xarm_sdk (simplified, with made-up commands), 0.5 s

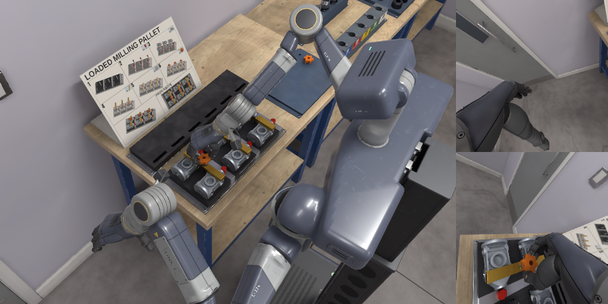R 470 37 102, 0 -1 -100, 74 67 -1, 29, tips 14 24 124, 24 68 125, 6 68 125, -10 42 56, -22 42 51. L 403 439 271, -14 7 -99, -93 -35 10, 96, tips 15 12 123, 21 -106 124, 4 -106 125, -13 -107 122, -28 -104 102. Base. Camera -4 662 1215, 31 -50 -81, -83 -56 3
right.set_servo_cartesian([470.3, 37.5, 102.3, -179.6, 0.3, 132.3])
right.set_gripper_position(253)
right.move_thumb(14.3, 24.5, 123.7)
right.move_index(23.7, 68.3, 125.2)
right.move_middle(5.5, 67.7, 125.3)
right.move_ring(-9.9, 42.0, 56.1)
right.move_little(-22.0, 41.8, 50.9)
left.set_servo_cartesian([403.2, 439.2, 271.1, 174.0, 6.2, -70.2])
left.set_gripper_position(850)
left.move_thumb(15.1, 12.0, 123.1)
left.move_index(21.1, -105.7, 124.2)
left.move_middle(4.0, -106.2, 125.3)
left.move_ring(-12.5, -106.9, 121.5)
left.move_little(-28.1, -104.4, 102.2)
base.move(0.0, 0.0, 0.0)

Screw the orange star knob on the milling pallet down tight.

right.set_servo_cartesian([471.4, 38.3, 102.6, -180.4, 0.0, 76.0])
right.set_gripper_position(122)
right.move_thumb(17.1, 44.4, 118.0)
right.move_index(22.0, 57.1, 122.3)
right.move_middle(6.1, 56.6, 121.4)
right.move_ring(-10.0, 42.2, 55.8)
right.move_little(-21.5, 41.9, 51.4)
left.set_servo_cartesian([402.6, 439.2, 271.3, 174.0, 6.3, -70.3])
base.move(0.1, 0.0, 0.0)
